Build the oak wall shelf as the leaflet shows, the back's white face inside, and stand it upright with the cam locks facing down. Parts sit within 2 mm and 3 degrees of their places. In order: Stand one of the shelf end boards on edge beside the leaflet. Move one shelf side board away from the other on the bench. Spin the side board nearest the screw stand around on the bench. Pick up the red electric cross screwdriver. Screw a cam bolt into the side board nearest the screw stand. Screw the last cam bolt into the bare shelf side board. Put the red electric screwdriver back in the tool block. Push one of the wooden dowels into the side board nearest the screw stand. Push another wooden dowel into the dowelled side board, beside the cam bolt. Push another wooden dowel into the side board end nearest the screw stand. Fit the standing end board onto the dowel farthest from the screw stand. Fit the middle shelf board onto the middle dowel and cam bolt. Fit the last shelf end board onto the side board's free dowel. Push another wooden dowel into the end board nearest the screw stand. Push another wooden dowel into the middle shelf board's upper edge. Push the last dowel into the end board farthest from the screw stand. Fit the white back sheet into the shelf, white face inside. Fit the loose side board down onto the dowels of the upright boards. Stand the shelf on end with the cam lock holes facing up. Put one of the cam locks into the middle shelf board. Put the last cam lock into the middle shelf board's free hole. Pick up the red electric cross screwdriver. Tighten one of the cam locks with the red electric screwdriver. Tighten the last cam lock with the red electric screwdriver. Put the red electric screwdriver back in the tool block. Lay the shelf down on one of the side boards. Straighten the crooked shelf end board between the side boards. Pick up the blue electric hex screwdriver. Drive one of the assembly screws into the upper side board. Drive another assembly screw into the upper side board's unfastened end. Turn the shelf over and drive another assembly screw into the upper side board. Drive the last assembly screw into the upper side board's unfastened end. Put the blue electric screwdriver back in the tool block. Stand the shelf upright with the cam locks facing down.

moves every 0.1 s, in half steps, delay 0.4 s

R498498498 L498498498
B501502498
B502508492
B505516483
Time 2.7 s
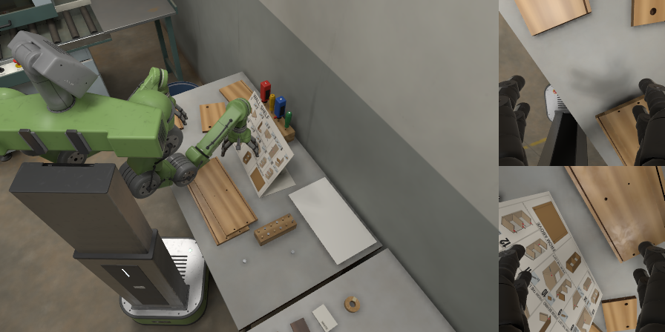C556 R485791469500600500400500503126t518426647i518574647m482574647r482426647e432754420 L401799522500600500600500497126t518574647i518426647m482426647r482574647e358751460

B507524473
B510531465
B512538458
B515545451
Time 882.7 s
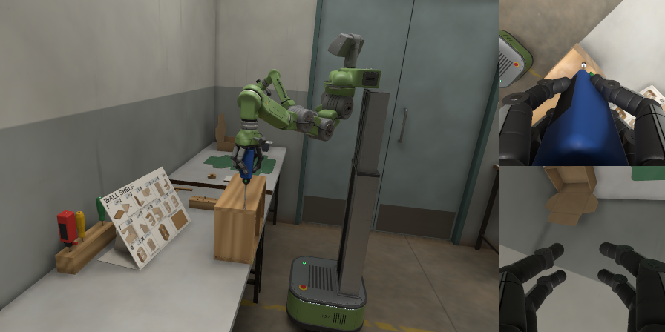C517 R508551856443558559453536419040t519472646i518528647m482528647r482472647e580571781 L502589530499600500419499442019t523516644i518481645m482486644r482516644e554550582

L503520500i498547468m498543464r498456470
Li498547468m498543464r498456470
L501520502i498547468m498543464r498456470
Li498547468m498543464r498456470
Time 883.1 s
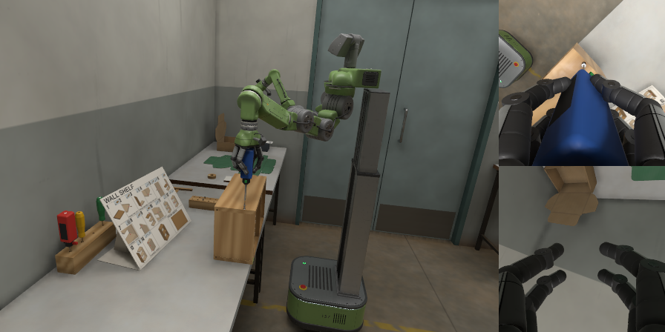C517 R508551856443558559453536419040t519472646i518528647m482528647r482472647e580571781 L502589530499600500419499442019t523516644i518480645m482486644r482516644e554551582

L504520502i498547468m498543464r498456470
Li498547468m498543464r498456470
Li498547468m498543464r498456470
L501518502i498547468m498543464r498456470
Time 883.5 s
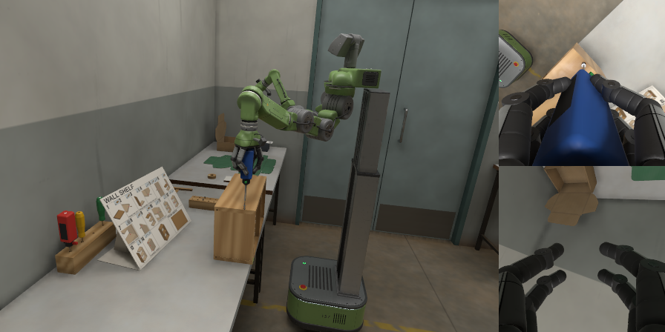C517 R508551856443558559453536419040t519472646i518528647m482528647r482472647e580571781 L502590530499600500419499441019t523516644i518480645m482486644r482516644e554551582

Li498547468m498543464r498456470
Li498547468m498543464r498456470
Li498547468m498543464r498456470
Li498547468m498543464r498456470
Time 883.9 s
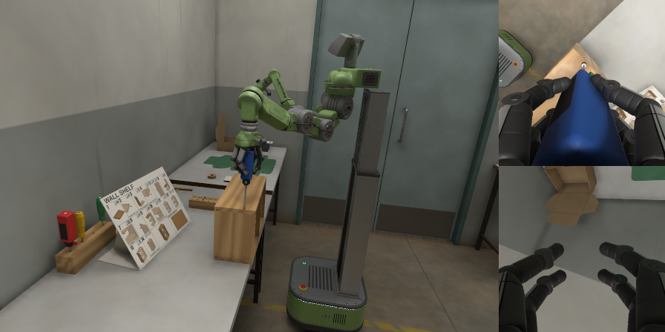C517 R508551856443558559453536419040t519472646i518528647m482528647r482472647e580571781 L502590530499600500419499441019t523516644i518480645m482486644r482516644e555551582

Li498547468m498543464r498456470
Li498547468m498543464r498456470
Li498547468m498543464r498456470
Li498547468m498543464r498456470
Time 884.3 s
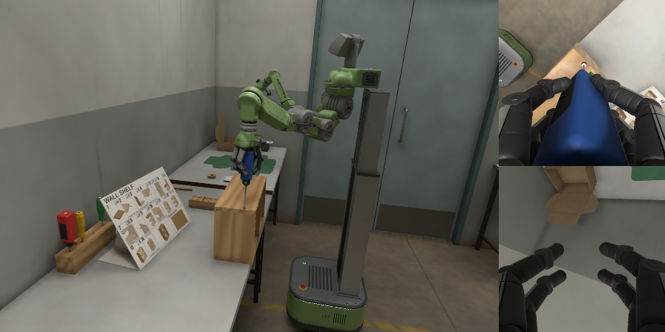C517 R508551856443558559453536419040t519472646i518528647m482528647r482472647e580571781 L502591530499600500419499441019t523516644i518480645m482486644r482516644e554552582

Li498547468m498543464r498456470
Li498547468m498543464r498456470
L504512502i498547468m498543464r498456470
L504514502i498547468m498543464r498456470
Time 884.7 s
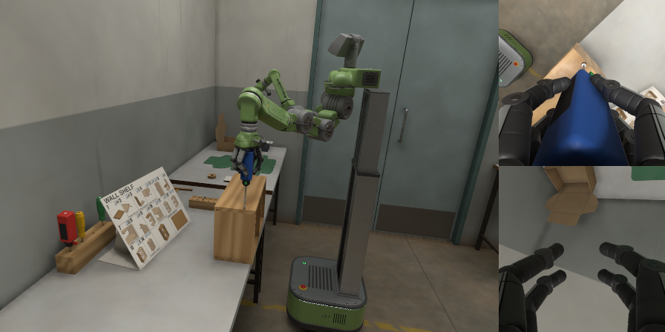C517 R508551856443558559453536419040t519472646i518528647m482528647r482472647e580571781 L502591530499600500419500441019t523516644i518480645m482486644r482516644e554552582

L503516500i498547468m498543464r498456470
L503518497i498547468m498543464r498456470
L502520493i498547468m498543464r498456470
L502520493i498547468m498543464r498456469
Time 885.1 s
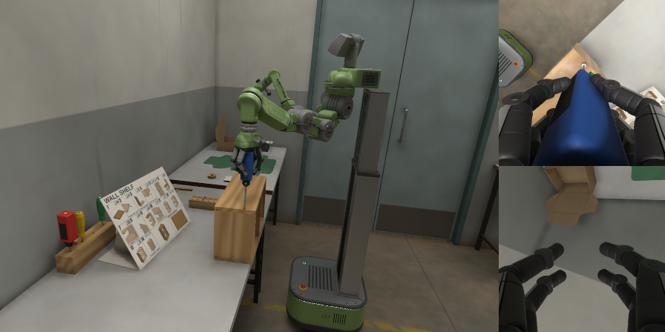C517 R508551856443558559453536419040t519472646i518528647m482528647r482472647e580571781 L502591530499600500419500441019t523516644i518480645m482487644r482516644e555552582

L501520494i498547468m498543464r498456469
L502522496i498547468m498542464r498456469
Li498547468m498542464r498456469
Li498547468m498542464r498456469
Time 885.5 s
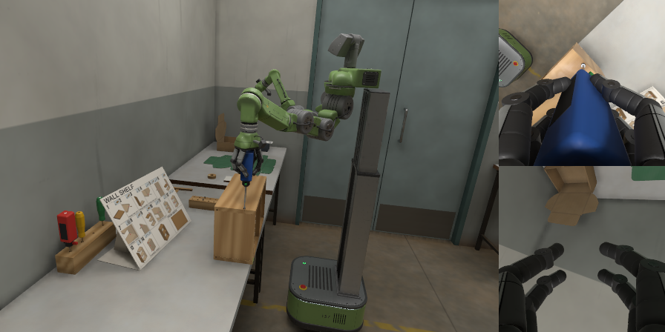C517 R508551857443558559453536419040t519472646i518528647m482528647r482472647e580571781 L502591530499600501419500441019t523516644i518480645m482487644r482517644e554552581

L503522497i498547468m498542464r498456469
Li498547468m498542464r498456469
L503522497i498547468m498542465r498456469
Re498500501 L503524497i498547468m498542465r498456469e501508504
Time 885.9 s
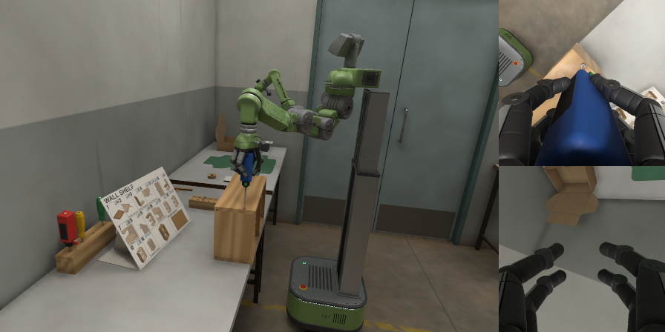C517 R508551857443558559453536419040t519472646i518528647m482528647r482472647e580571781 L502592529499600501419500441019t524516644i518480645m482487643r482517644e554551580

L503526497i498547468m498542465r498456469e500508503
Re497500503 L503526497i498547468m499542465r498456469e501512504
L503528497t494469481i500548467m500540470r500455468e500518503
L502528499e500520503
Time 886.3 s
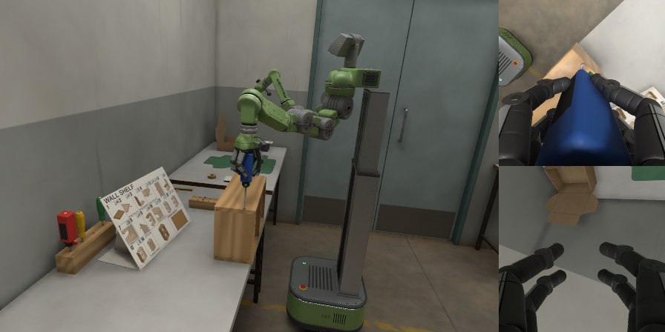C517 R508551857443558559453536419040t519472646i518528647m482528647r482472647e580571781 L502592529499600501420500441019t524516644i518480645m482487643r482517644e554552580

L502530499e500518503
hold
hold
hold
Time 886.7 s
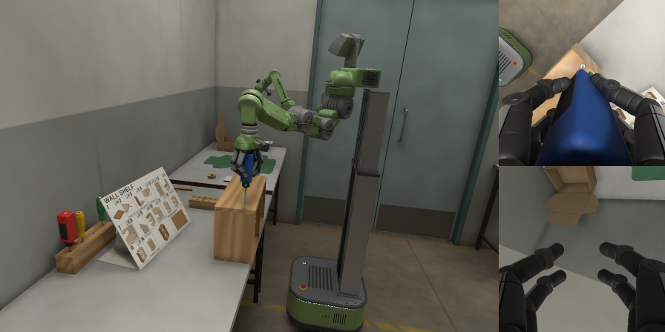C517 R508551857443558559453536419040t519472646i518528647m482528647r482472647e580571782 L502593529499600501420500440019t524515644i518480645m482487643r482516644e554551581

hold
hold
hold
hold
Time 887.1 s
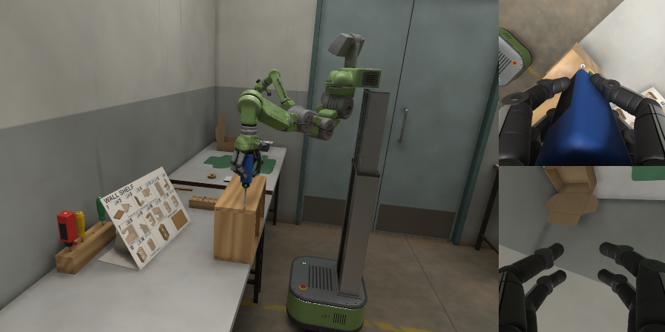C517 R508551857443558559453536419040t519472646i518528647m482528647r482472647e580571782 L502593529499600501420500440019t524515643i518480645m482487643r482516644e554551581

L505526496
L505528496
L503528497
hold
hold
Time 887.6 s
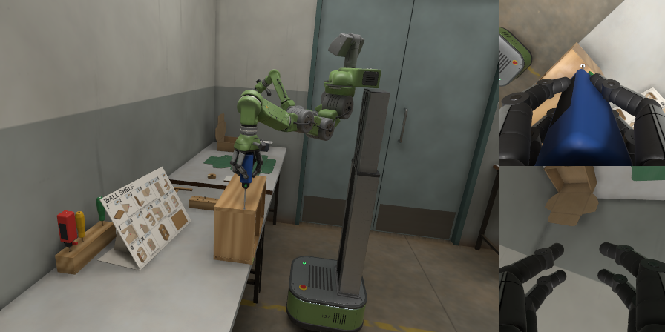C517 R508551857443558559453536419040t519472646i518528647m482528647r482472647e580571782 L502593529499600501420500440019t524515643i518480645m482487643r482516644e554551581

hold
hold
L503512497
L503500497
L502498496
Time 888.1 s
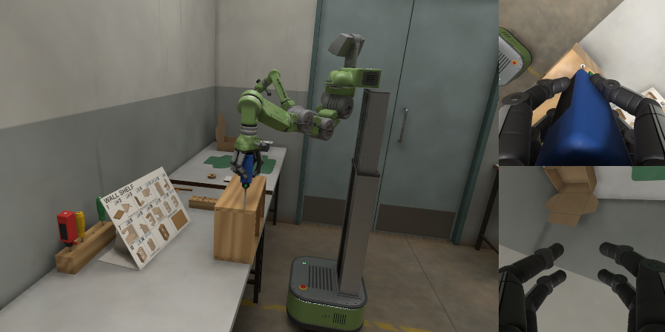C517 R508551857443558559453536419040t519472646i518528647m482528647r482472647e580571782 L502593529499600501420500440019t524515643i518480645m482487643r482516644e554551581

hold
hold
L507498502497508500500
L504498502497498500500
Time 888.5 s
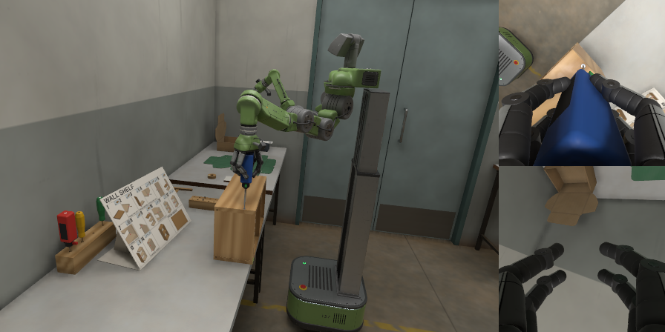C517 R508551856443558559453536419040t519472646i518528647m482528647r482472647e580572782 L502593529500600502420501440019t524515644i518480645m482487644r482516644e554550581

L503498500500490500500
L503498500500494500500
hold
L503498500499502498500
